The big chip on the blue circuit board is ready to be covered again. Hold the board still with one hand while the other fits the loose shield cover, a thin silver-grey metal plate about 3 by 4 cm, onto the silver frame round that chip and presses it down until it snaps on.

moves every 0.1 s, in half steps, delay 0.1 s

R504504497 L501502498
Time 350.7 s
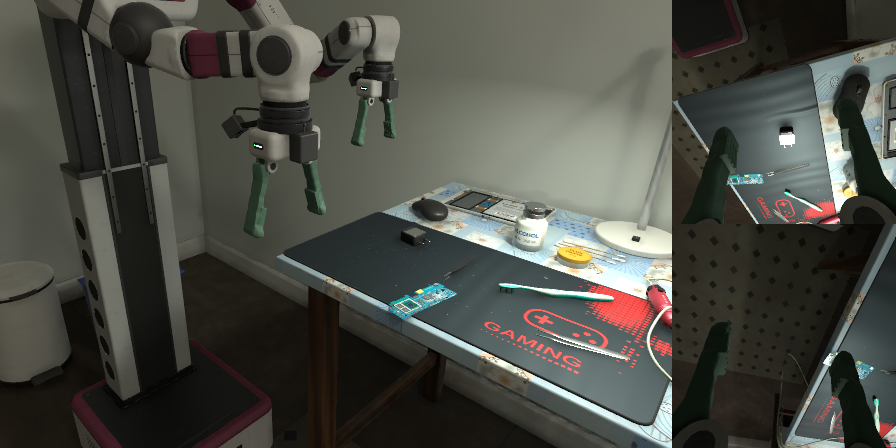C523 R484563401500600500567500574100e432505430 L521558508500600499567500574100e478524546

hold
R505504498501502498500
R508506497502506496500
R511510496501510494500
R514512498503512490500
R519514498504516488500
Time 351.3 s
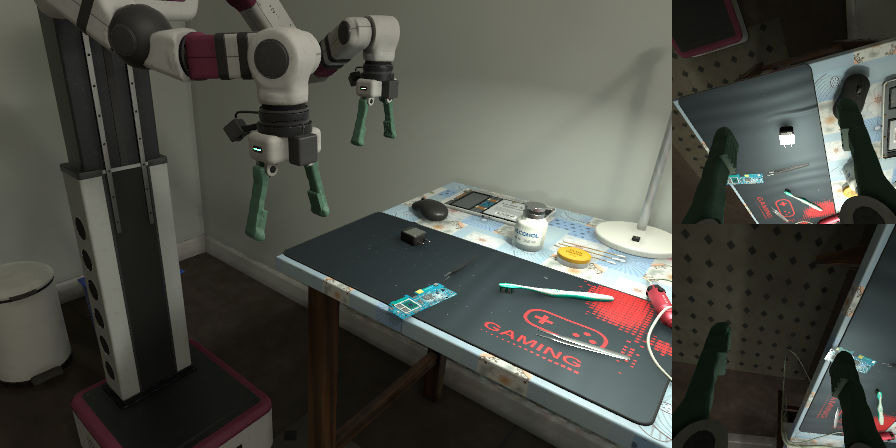C523 R485564401505600501572496569100e431506430 L521558508500600499567500574100e478524546

R520516497505522487500
R522516496506526483500
R525516495508528479500
R528516494509532478500
R530516495512536477500
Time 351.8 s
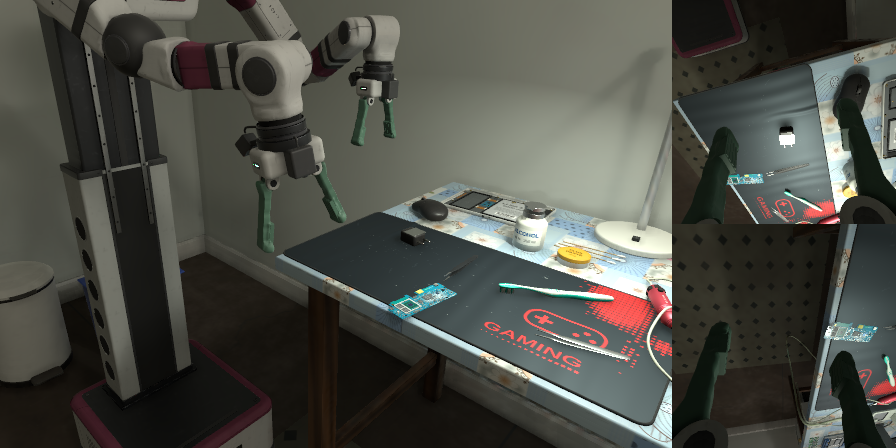C523 R491568400522597504585478548100e428509429 L521558508500600499567500574100e478524546

R531514491514540473500
R532512489517544471500
R531508487520548470500
R531504484523552467500
R528500480527554464500
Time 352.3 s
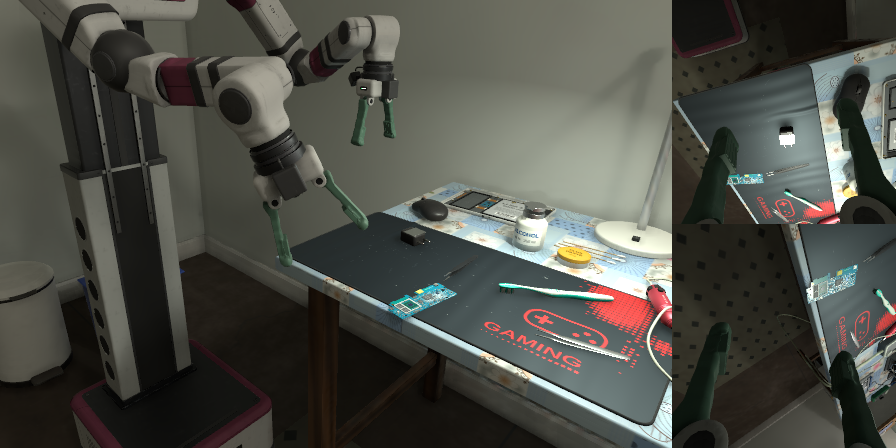C523 R499570398550586504586450502100e423515429 L521558508500600499567500574100e478524546

R526496475530556464500
R522492471535558462500
R515486465540560457500
R509480460543562455500
R501476453547562452500
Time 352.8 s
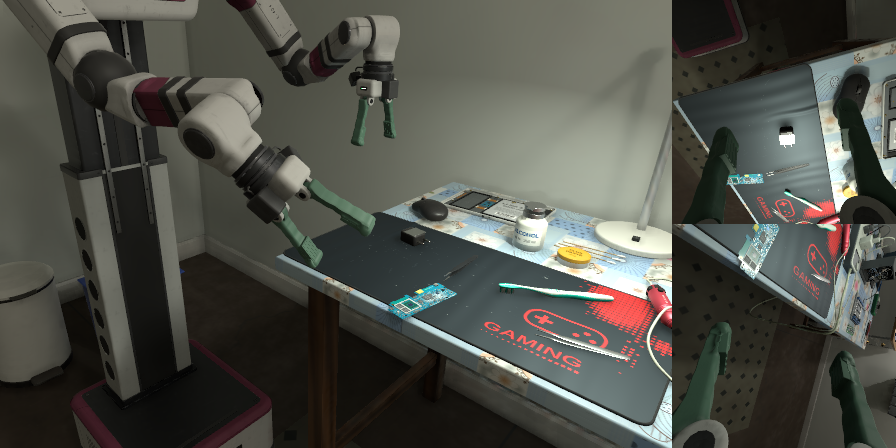C523 R504565390579561493546434440100e414522431 L521558508500600499567501574100e478524546

R490472448551562448500
R477468444555560445500
R464464439557560441500
R449462434555560436500
R429466428550558433500
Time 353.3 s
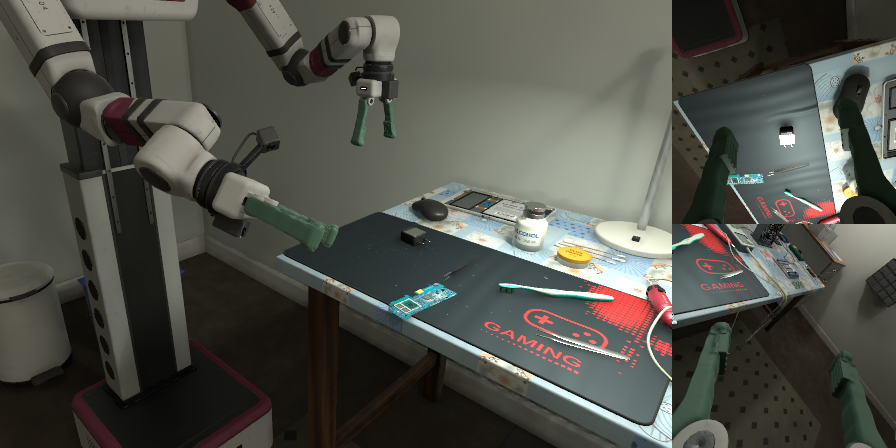C523 R495555374590525465472473408100e403530434 L521558508500600499567501574100e478524546

R412478426529554443500
R416496440491542473500
R445512467457522510500
R479518496440506535500 L504504497
R504518518433496544500
